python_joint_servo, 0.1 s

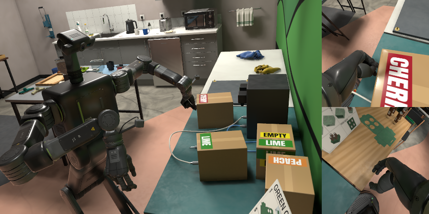R joints 88 41 -75 105 69 -104 117, 483 -177 256, -2 35 -94, 56 -78 -30, 32, tips 15 23 124, 24 71 125, 7 70 125, -10 40 66, -21 39 59. L joints 91 115 -111 113 -122 84 -9, 169 646 98, 42 22 -88, 87 -38 32, 0, tips 16 -63 116, 26 -57 128, 5 -38 120, -10 -41 63, -21 -39 57. Torso joints 371. Base. Camera 1105 -634 857, -63 65 -42, 75 64 -13
right.servo_j([1.527, 0.720, -1.307, 1.830, 1.204, -1.817, 2.051])
right.gripper.move(0.032)
right.move_thumb(0.015, 0.023, 0.124)
right.move_index(0.024, 0.071, 0.125)
right.move_middle(0.007, 0.070, 0.125)
right.move_ring(-0.010, 0.040, 0.066)
right.move_little(-0.021, 0.039, 0.059)
left.servo_j([1.593, 2.005, -1.932, 1.972, -2.136, 1.473, -0.150])
left.gripper.move(0.000)
left.move_thumb(0.016, -0.063, 0.116)
left.move_index(0.026, -0.057, 0.128)
left.move_middle(0.005, -0.038, 0.120)
left.move_ring(-0.010, -0.041, 0.063)
left.move_little(-0.021, -0.039, 0.057)
torso.move(0.371)
base.move(0.000, 0.000, 0.000)

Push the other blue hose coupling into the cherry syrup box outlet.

right.servo_j([1.527, 0.723, -1.306, 1.835, 1.205, -1.818, 2.053])
right.move_index(0.023, 0.071, 0.126)
right.move_ring(-0.010, 0.041, 0.066)
right.move_little(-0.021, 0.039, 0.060)
left.servo_j([1.612, 2.074, -1.934, 2.042, -2.154, 1.473, -0.147])
left.gripper.move(0.001)
left.move_thumb(0.015, -0.049, 0.122)
left.move_index(0.022, -0.045, 0.124)
left.move_middle(0.006, -0.045, 0.123)
left.move_little(-0.021, -0.040, 0.056)
base.move(0.000, 0.000, -0.001)
